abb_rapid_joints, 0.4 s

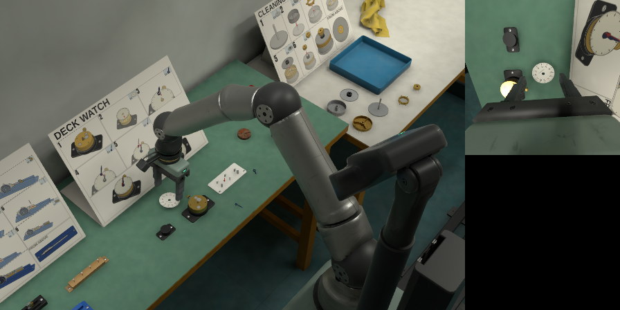R joints 10 42 18 93 -7 48 -85, 601 54 916, -1 12 -99, 100 6 0, 68. Torso joints 538. Camera -234 702 2218, 45 -49 -74, -74 -67 0
MoveAbsJ [10.1,41.5,18.2,92.6,-6.5,47.8,-85.2], vmax, fine, tool0;
g_MoveTo 68.3;
Set_torso [537.5];

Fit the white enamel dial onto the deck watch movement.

MoveAbsJ [9.8,44.1,17.7,92.8,-7.2,45.0,-85.1], vmax, fine, tool0;
